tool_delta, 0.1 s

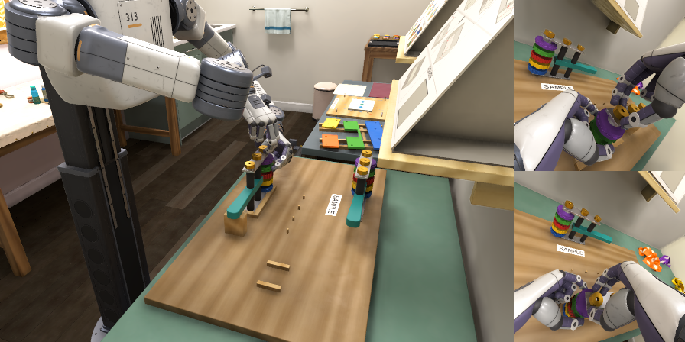R 14 406 921, 0 100 0, 64 0 -77, 26, tips 15 26 124, 24 67 125, 5 68 125, -10 42 58, -22 41 53. L 19 464 924, -54 34 -77, -82 0 57, 32, tips 15 -14 124, 15 -76 125, 6 -45 63, -10 -43 56, -22 -42 51. Base. Camera 567, 0 46 89, 100 1 0

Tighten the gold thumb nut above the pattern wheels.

R500500501500500495502t500500500i500500500m501501500r500499504l500500503 L500500500500500500485t500484498i501515497m500500500r500500500l501500501 B500500500
